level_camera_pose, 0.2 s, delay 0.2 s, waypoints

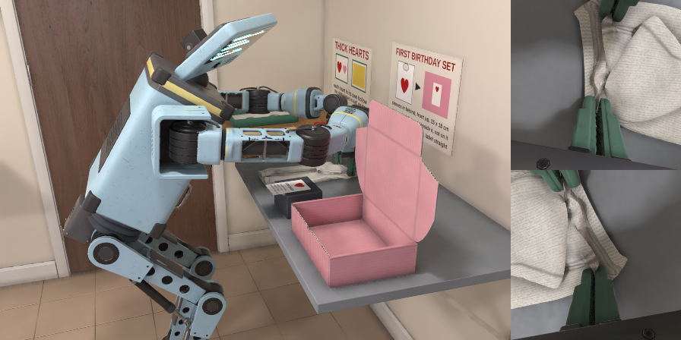R 305 655 1574, -8 98 16, 97 4 24, 2. L 275 653 1671, 3 97 -26, -97 -4 -24, 4. Base. Camera 672, -1 37 93, 100 4 0
R576664643492598516597504524002 L569663668503597474403496476004 B500500500

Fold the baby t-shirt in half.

R576664643492599515597504524000 L568663668503597474403497476001
